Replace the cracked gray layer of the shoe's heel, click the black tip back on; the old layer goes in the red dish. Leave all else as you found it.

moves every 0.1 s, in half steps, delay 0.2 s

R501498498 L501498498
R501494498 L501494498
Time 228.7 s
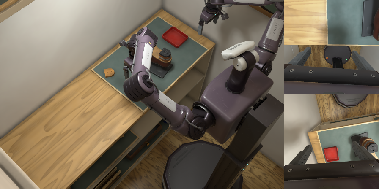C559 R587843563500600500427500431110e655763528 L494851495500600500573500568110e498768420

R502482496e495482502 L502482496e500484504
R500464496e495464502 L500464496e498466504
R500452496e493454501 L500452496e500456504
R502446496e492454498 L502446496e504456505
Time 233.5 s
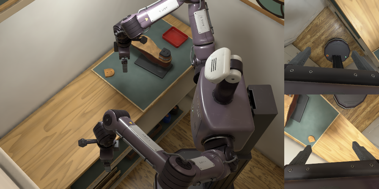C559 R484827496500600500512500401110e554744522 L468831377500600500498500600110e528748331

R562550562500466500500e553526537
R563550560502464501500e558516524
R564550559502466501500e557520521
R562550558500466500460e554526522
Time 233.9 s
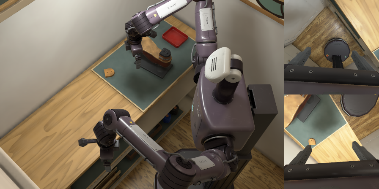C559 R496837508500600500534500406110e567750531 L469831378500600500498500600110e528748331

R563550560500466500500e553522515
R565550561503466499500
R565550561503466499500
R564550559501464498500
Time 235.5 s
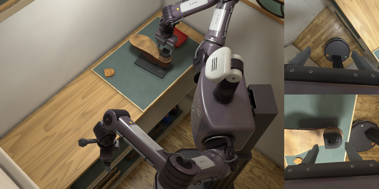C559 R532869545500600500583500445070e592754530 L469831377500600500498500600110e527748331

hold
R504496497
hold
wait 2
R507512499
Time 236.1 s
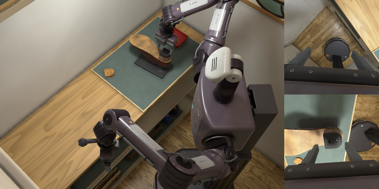C559 R532868545500600500583500445070e592753530 L469831377500600500498500600110e527748331

R513526500
R512530499
R508526497500500500460
R506514497500500500460
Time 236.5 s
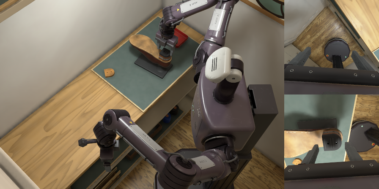C559 R534873545500600500583500445070e591755532 L469831378500600500498500600110e527748331

R503504499500500500460
hold
R501498498500500500460
R504498497500500500490
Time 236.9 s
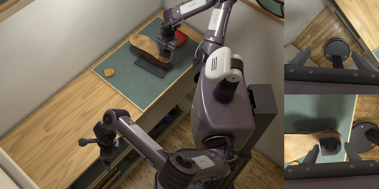C559 R534875545500600500583500445054e590756533 L468831378500600500498500600110e527748331

R504498497500500500490
R504498497500500500490
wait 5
R504494497
R504488497
R504482497
R502480496
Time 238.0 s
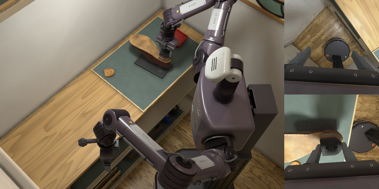C559 R534875545500600500583500445054e590756532 L468831378500600500498500600110e528748331

R502484496
R501484498
hold
hold
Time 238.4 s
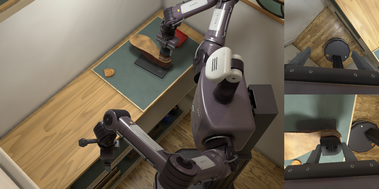C559 R535872545500600500583500445054e592754531 L469831377500600500498500600110e527748331

hold
hold
R519484508
R538472522
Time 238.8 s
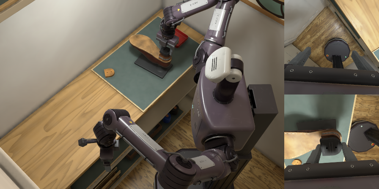C559 R534871545500600500583500445054e592754531 L469831378500600500498500600110e527748331

R563478540
R580496554
R586522556
R577548552502500501500
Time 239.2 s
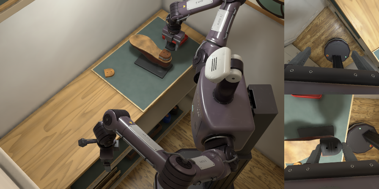C559 R549868555500600500583500445054e598750524 L469831377500600500498500600110e527748331

R555574538
R537592524
R525602513
R516606508
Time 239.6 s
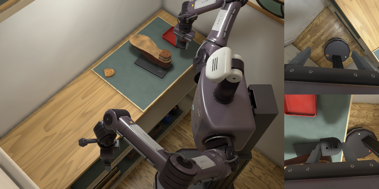C559 R559883562500600500583500445054e597756530 L469831378500600500498500600110e527748331

R512602504
R510596503
R506576501
R504554500
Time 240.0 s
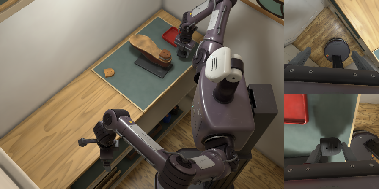C559 R562909564500600500583500445054e590770540 L469831378500600500498500600110e527748331

R504532497
R504516497
R501504498
hold
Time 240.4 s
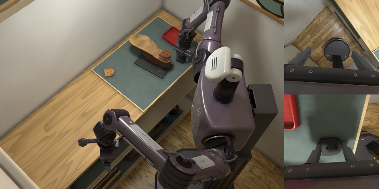C559 R562915564500600500583500445054e587776544 L469831377500600500498500600110e527748331

hold
hold
R501500498502500501513
hold
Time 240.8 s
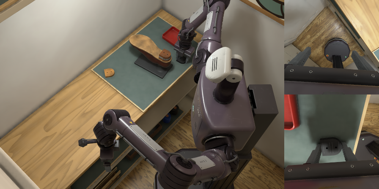C559 R562915564500600500583500445054e586776544 L469831377500600500498500600110e527748331

hold
hold
hold
hold
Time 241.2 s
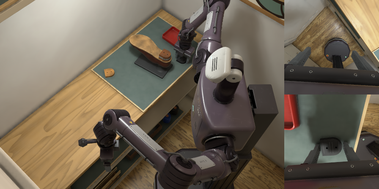C559 R562915564500600501583501445067e586776544 L469831378500600500498500600110e527748331

R501484498
R501462498
R500434496
R498408495
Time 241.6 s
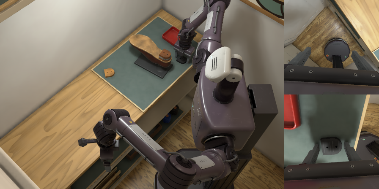C559 R562910564500600501583501445067e588773542 L468831378500600500498500600110e527748331

R495394493
R491390491498500499500
R483392484e528446451
R473396479
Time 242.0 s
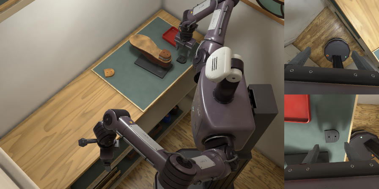C559 R560887563500600501583500445067e595759533 L469831377500600500498500600110e527748331

R456414468499500502505
R437438453
R423468444498500499500
R422492443
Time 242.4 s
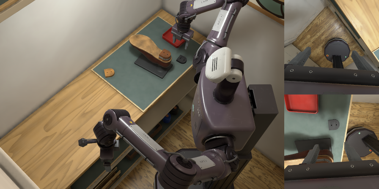C559 R551871556499600501583501445067e599751525 L469831377500600500498500600110e527748331

R433504451
R453506464
R475504475
R492500489
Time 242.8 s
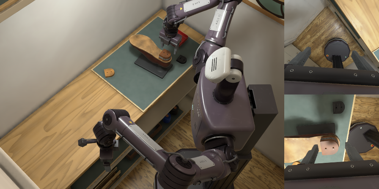C559 R535871545501600500583500445072e593754530 L468831378500600500498500600110e527748331

R500498496
hold
hold
R500512500
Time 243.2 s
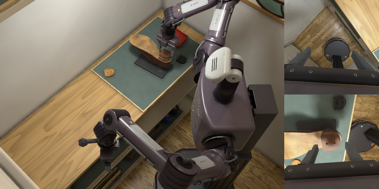C559 R535871545500600500583500445072e592754531 L469831377500600500498500600110e528748331

R503526499
R503528499
R503524499500500500472
R503514499
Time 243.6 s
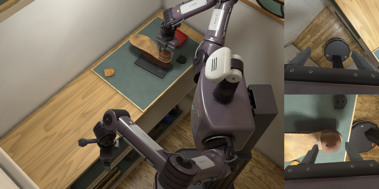C559 R534876545500600500583500445072e590757533 L468831378500600500498500600110e527748331

R502504496
hold
hold
R503498499
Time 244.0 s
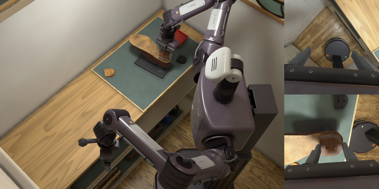C559 R534878545500600500583500445055e589758534 L469831377500600500498500600110e528748331

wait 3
R501492498
R501486498
R504476497
R504466500
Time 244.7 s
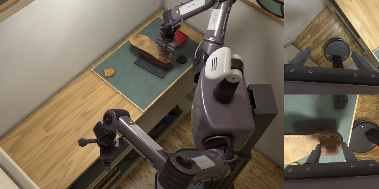C559 R534877545500600500583500445055e590757533 L469831378500600500498500600110e528748331

R508460523
R515462549
R523476577
R528496594
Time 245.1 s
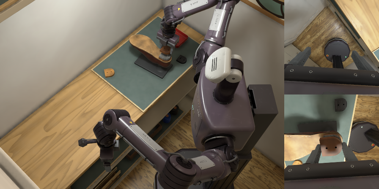C559 R536869550500600500583500445055e593753530 L469831377500600500498500600110e528748331

R526524593
R522550582
R518574557
R511592535
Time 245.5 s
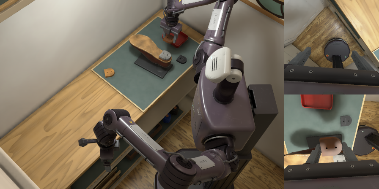C559 R541874570500600499583499445055e589757534 L469831378500600500498500600110e527748331

R508602523
R508602515
R506600510
R503592506
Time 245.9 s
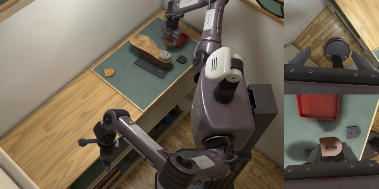C559 R543898577500600499583499445055e582770542 L469831377500600500498500600110e528748331

R502574501
R503552499
R503530499
R501516498
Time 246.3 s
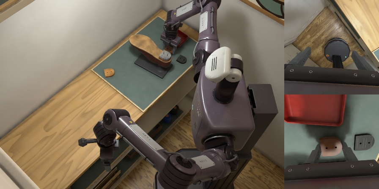C559 R543913578500600499583499445055e576782547 L468831378500600500498500600110e528748331

hold
hold
hold
R504500497500500500513
hold
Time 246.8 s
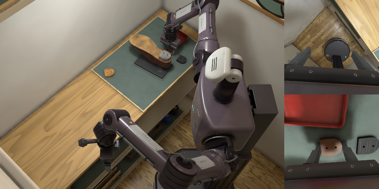C559 R543915578500600500583500445055e576783547 L469831377500600500498500600110e528748331

hold
hold
R501494498
R501472498
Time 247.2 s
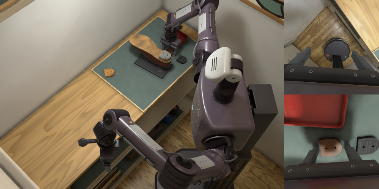C559 R543915578500600500583500445068e576783547 L469831378500600500498500600110e528748331

R500446496
R499418493
R499398488
R499390486
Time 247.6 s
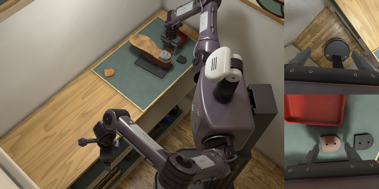C559 R543905578500600500583500445068e579776545 L468831378500600500498500600110e528748331

R497392480
R493394469
R492404455500500500505
R486426432
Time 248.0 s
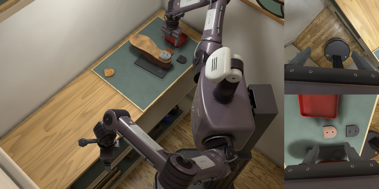C559 R542881573500600500583500445068e586761537 L469831377500600500498500600110e528748331

R480452410
R478480405
R480500410
R483508430
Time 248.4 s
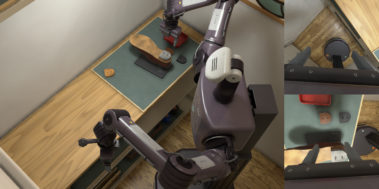C559 R537870556500600501583500445073e592753530 L469831377500600500498500600110e528748331

R491506452
R498502474
R501500489
hold
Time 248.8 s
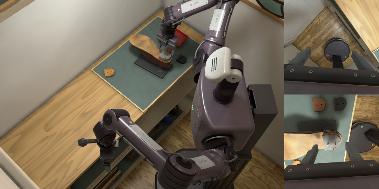C559 R535871545500600500583500445073e592754530 L468831378500600500498500600110e527748331

hold
R501518498
R503538499
R503542499
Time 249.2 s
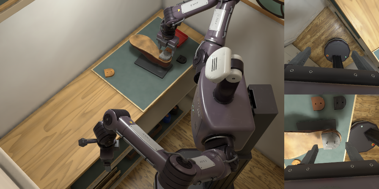C559 R534873545500600500583500445073e591755531 L469831377500600500498500600110e528748331

R501534498499498502472
R504520497
R504506497
hold
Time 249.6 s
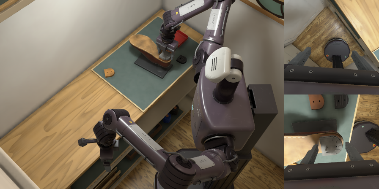C559 R535881545500600499584500445059e589759535 L468831378500600500498500600110e528748331

hold
hold
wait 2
R503492499
R503486499
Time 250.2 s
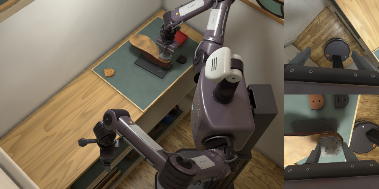C559 R534881545500600500584500445056e589759535 L469831378500600500498500600110e528748331

R502480496
R502474496
R503468499
R504464502
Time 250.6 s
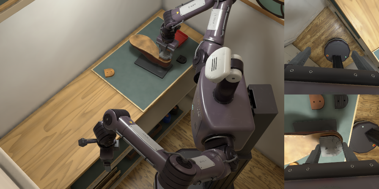C559 R534876545500600500584500445056e590757533 L468831378500600500498500600110e528748331

R509460521
R517462545
R525474572500492500500
R529490590500484500500
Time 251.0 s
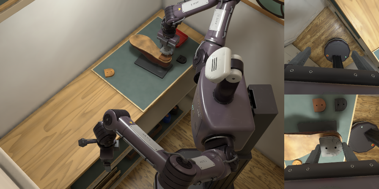C559 R536869550500600500584500445056e593753529 L469831377500600500498500600110e528748331

R531504595500482500500
R531516595502480501500
R531530591502480501500
R529542583502482501500
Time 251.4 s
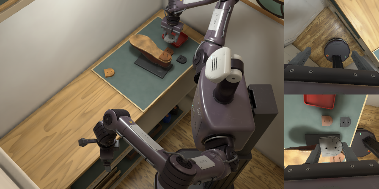C559 R542870571500600499590500457056e590754531 L469831378500600500498500600110e527748331

R526556575503482499500
R524566569503480499500
R523570568502480501500
R524570567500482500500
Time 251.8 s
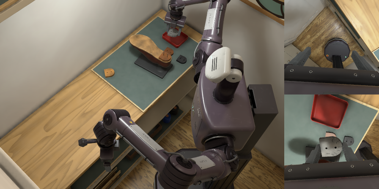C559 R548884590500600499596500473056e582763539 L469831378500600500498500600110e528748331

R522566561500486500500
R519558553502490501500
R515544540
R509528525502498501500
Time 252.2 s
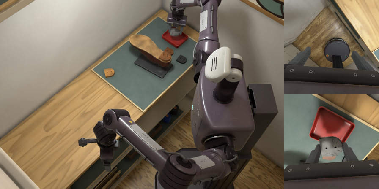C559 R552897602500600499598500482056e575777546 L468831378500600500498500600110e528748330

R505512512
hold
hold
hold
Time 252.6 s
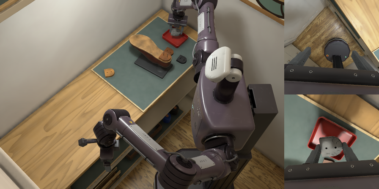C559 R553901606500600499599500483056e574783547 L469831377500600500498500600110e528748330

hold
R502514496
R502532496
R502546496
R504548497
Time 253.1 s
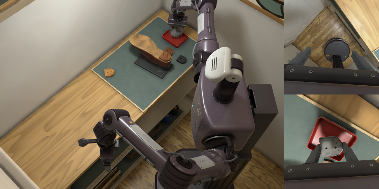C559 R553905606500600499599500483056e573785547 L469831377500600500498500600110e528748331

R504540497
R503524499
R504510497
hold
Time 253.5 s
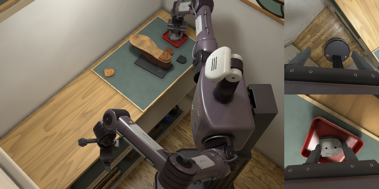C559 R553914606500600499599500483056e571792548 L469831378500600500498500600110e528748330

R502498496
hold
R501498498500500500513
hold
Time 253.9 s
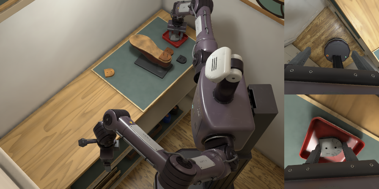C559 R554914606500600499599500483056e571792548 L469831377500600500498500600110e528748330

hold
hold
hold
hold
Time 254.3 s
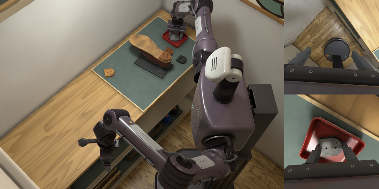C559 R553914606500600499599500483069e571792548 L469831378500600500498500600110e528748331

R503494499
R503474499
R500450496
R487426486
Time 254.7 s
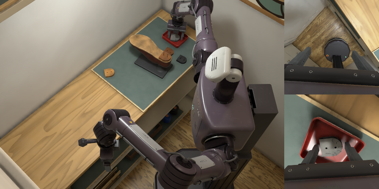C559 R553910606500600499599500483069e572791548 L468831378500600500498500600110e528748331

R470412475
R457410466500496500500
R450414462500492500500
R446418460500490500500
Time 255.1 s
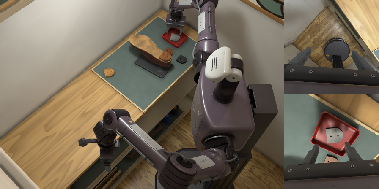C559 R546892600500600500599500485069e575777545 L469831377500600500498500600110e528748331

R443420459500490500500
R440424455500490500500
R435432452497490501500
R428446448497490501500
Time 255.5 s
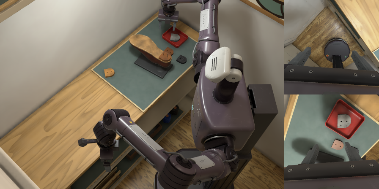C559 R532875591500600500600500493069e575765541 L469831378500600500498500600110e528748331

R422460443500490500500
R418476441500490500500
R416488440500490500500
R415496437500490500500
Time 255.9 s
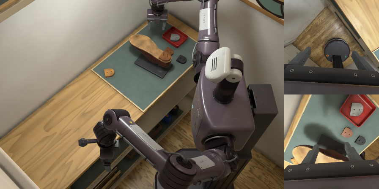C559 R514868579500600500600500500069e571762539 L468831377500600500498500600110e528748331

R415498437500490500500
R414498436499490502500
R414496439499490502500
R414496439500490500500
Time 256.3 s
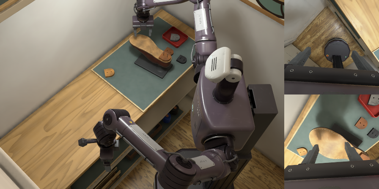C559 R495868566500600500600500508069e561765540 L468831378500600500498500600110e528748331

R413498438500490500500
R413502438499488502500
R414510436499488502504
R417520438501490503500
